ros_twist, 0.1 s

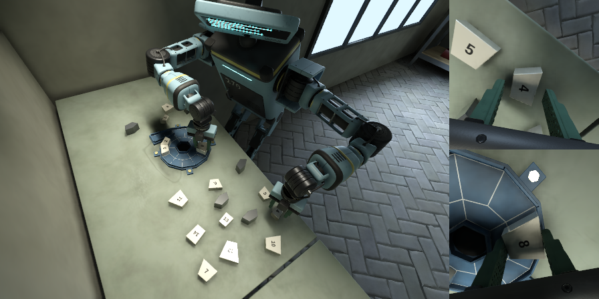R 448 68 56, 0 1 -100, -47 88 1, 45. L 454 476 42, 2 -1 -100, -12 99 -1, 51. Base. Camera 859 489 768, -51 -37 -78, -66 75 8

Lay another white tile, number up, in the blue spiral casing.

right_twist: {linear: {x: 0.001, y: 0.000, z: -0.045}, angular: {x: 0.00, y: 0.00, z: 0.00}}
right_gripper: {position: 0.036}
left_twist: {linear: {x: 0.002, y: 0.000, z: -0.037}, angular: {x: 0.00, y: 0.00, z: 0.00}}
left_gripper: {position: 0.051}
cmd_vel: {linear: {x: 0.000, y: 0.000}, angular: {z: 0.00}}
